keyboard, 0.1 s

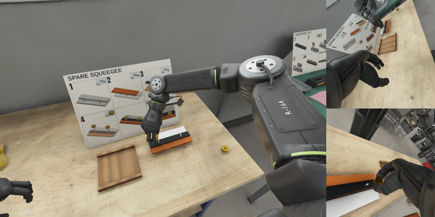R -31 474 345, 0 100 0, -39 0 -92, 20, tips 13 21 104, 20 53 105, 5 55 105, -9 36 47, -19 36 42. L -352 412 96, 0 100 0, -57 0 -82, 34, tips 12 -16 104, 20 -62 105, 5 -62 105, -8 -34 56, -18 -33 50. Base. Head -20 43. Camera 1422, 0 68 73, 100 0 0

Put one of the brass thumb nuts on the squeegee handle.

R> d4 f4 x15
